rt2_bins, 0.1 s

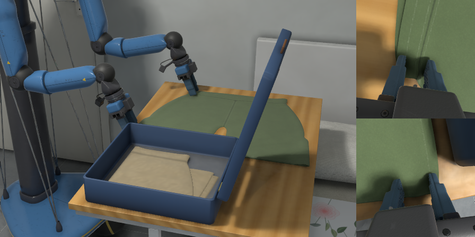R 509 -90 19, 42 7 -90, 18 -98 0, 40. L 531 315 19, 37 10 -93, 25 -97 -1, 30. Base. Camera 1465 -1378 886, -46 76 -46, 86 51 -1

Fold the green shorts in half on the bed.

0 128 129 128 128 128 128 171 128 127 128 128 128 128 200 128 128 128
